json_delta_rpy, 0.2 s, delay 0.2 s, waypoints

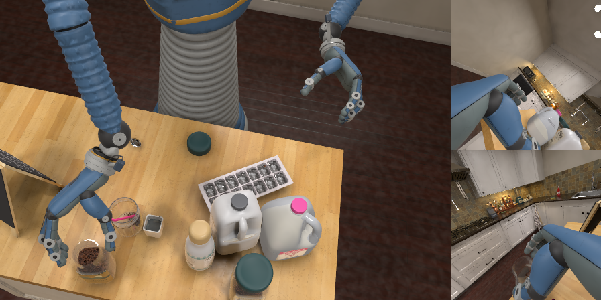R 764 -813 178, 68 -20 -71, -29 -96 -1, 97, tips 27 13 198, 37 136 200, 7 136 199, -22 136 194. L 727 45 193, 34 -93 -14, -94 -34 -2, 122, tips 26 -1 198, 37 -148 200, 7 -149 199, -22 -149 194. Camera 1205 -733 1246, -40 32 -86, 55 83 5

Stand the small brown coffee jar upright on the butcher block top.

{"right": {"position": {"x": -30.3, "y": 8.2, "z": 30.0}, "rotation": {"roll": -0.3, "pitch": 0.2, "yaw": 0.4}, "grip": 0.64, "thumb": {"thumb_x": 0.1, "thumb_y": 0.1, "thumb_z": 0.0}, "index": {"index_x": 0.0, "index_y": 0.0, "index_z": -0.4}, "middle": {"middle_x": 0.1, "middle_y": 0.1, "middle_z": -0.1}, "ring": {"ring_x": 0.0, "ring_y": 0.3, "ring_z": 0.0}}, "left": {"position": {"x": -0.1, "y": 0.6, "z": 0.2}, "rotation": {"roll": 0.3, "pitch": 0.3, "yaw": 0.2}, "thumb": {"thumb_x": 0.0, "thumb_y": -0.4, "thumb_z": 0.0}, "index": {"index_x": 0.0, "index_y": 0.3, "index_z": 0.0}, "middle": {"middle_x": 0.0, "middle_y": 0.3, "middle_z": 0.0}, "ring": {"ring_x": 0.1, "ring_y": 0.3, "ring_z": 0.0}}}
